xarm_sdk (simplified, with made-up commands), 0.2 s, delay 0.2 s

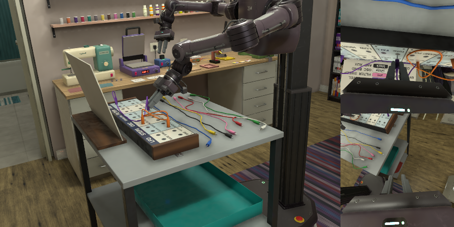R 452 -432 206, 33 45 -83, 70 -71 -11, 22. L 629 141 84, 74 19 -64, -25 97 0, 10. Base. Camera 817 1404 491, -20 -92 -33, -97 23 -6
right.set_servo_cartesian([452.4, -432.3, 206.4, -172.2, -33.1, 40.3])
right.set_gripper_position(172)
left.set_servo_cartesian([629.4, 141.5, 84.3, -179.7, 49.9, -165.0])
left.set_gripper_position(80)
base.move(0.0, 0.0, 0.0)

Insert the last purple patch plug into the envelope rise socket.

right.set_servo_cartesian([452.0, -432.4, 206.5, -172.2, -33.1, 40.2])
left.set_servo_cartesian([629.2, 140.7, 74.6, -179.7, 49.9, -165.1])
left.set_gripper_position(0)
